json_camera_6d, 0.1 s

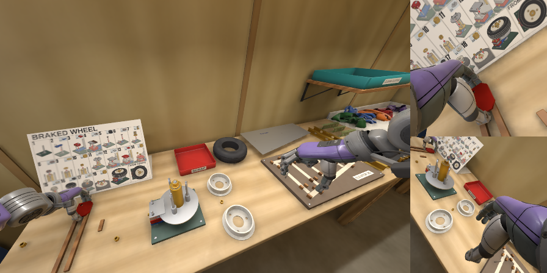R 268 117 382, 0 84 54, -69 -39 61, 70, tips 15 4 125, 24 89 125, 6 89 125, -10 40 66. L -485 286 543, 0 84 54, 32 52 -79, 62, tips 15 -8 124, 24 -85 126, 6 -84 126, -10 -40 66. Base. Head 1 33. Camera 1373, 0 -84 -54
{"right": {"position": [0.268, 0.117, 0.382], "rotation": [-0.724, 0.376, -0.578, -0.689, -0.391, 0.610], "gripper": 0.070, "thumb": [0.015, 0.004, 0.125], "index": [0.024, 0.089, 0.125], "middle": [0.006, 0.089, 0.125], "ring": [-0.010, 0.040, 0.066]}, "left": {"position": [-0.485, 0.286, 0.543], "rotation": [0.947, -0.175, 0.268, 0.320, 0.515, -0.795], "gripper": 0.062, "thumb": [0.015, -0.008, 0.124], "index": [0.024, -0.085, 0.126], "middle": [0.006, -0.084, 0.126], "ring": [-0.010, -0.040, 0.066]}, "base": [0.000, 0.000, 0.000], "head": [0.020, 0.573]}

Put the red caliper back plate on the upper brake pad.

{"right": {"position": [0.268, 0.117, 0.382], "rotation": [-0.724, 0.376, -0.578, -0.689, -0.391, 0.610], "gripper": 0.070, "thumb": [0.015, 0.004, 0.125], "index": [0.024, 0.089, 0.125], "middle": [0.007, 0.089, 0.125], "ring": [-0.010, 0.040, 0.066]}, "left": {"position": [-0.485, 0.286, 0.543], "rotation": [0.947, -0.175, 0.268, 0.320, 0.516, -0.795], "gripper": 0.062, "thumb": [0.015, -0.007, 0.124], "index": [0.024, -0.081, 0.126], "middle": [0.006, -0.085, 0.126], "ring": [-0.010, -0.040, 0.066]}, "base": [0.000, 0.000, 0.000], "head": [0.022, 0.570]}
